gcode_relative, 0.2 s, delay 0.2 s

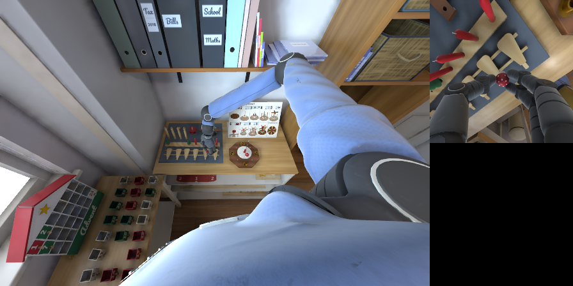R 694 -217 82, 3 4 -100, -94 -33 -4, 19, tips 0 -21 176, 15 21 178, -15 19 178. Base. Head -23 53. Camera 126 -36 980, 55 -23 -80, -39 -92 0

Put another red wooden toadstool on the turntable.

G91 G1 X-8.6 Y-48.7 Z6.5 A0.3 B1.6 C13.4 S4.3
